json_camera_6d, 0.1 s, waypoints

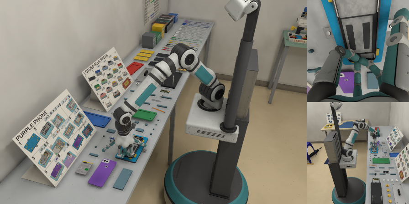R -146 271 1388, -1 82 57, 18 56 -81, 3, tips 0 -9 133, 109 -35 133, 7 7 134, -7 7 133, -109 -36 133. Base. Camera 1033, 1 -82 -57
{"arm": {"position": [-0.146, 0.271, 1.388], "rotation": [0.983, -0.100, 0.155, 0.184, 0.562, -0.806], "gripper": 0.003, "thumb": [0.000, -0.009, 0.133], "index": [0.109, -0.035, 0.133], "middle": [0.007, 0.007, 0.134], "ring": [-0.007, 0.007, 0.133], "little": [-0.109, -0.036, 0.133]}, "base": [0.000, 0.000, 0.000]}

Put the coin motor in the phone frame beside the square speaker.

{"arm": {"position": [-0.147, 0.272, 1.388], "rotation": [0.984, -0.095, 0.150, 0.177, 0.561, -0.809], "gripper": 0.001, "thumb": [0.000, -0.009, 0.132], "index": [0.109, -0.035, 0.133], "middle": [0.006, 0.007, 0.134], "ring": [-0.006, 0.008, 0.133], "little": [-0.109, -0.036, 0.133]}, "base": [0.000, 0.000, 0.000]}
